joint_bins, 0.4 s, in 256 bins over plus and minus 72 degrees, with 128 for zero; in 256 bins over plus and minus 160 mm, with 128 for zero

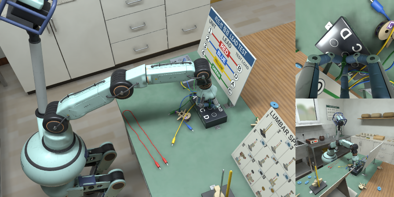R joints 17 45 32 6 80 -126, 683 -187 68, 18 -2 -98, -32 94 -8, 10, tips 0 -15 133, 11 5 133, -11 6 133. Torso joints 51. Base. Camera 178 -1123 1322, 15 65 -74, 94 -32 -10

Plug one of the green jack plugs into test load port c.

128 128 128 128 128 128 0 128 140 118 111 118 111 145 119 112 128 128 128 128
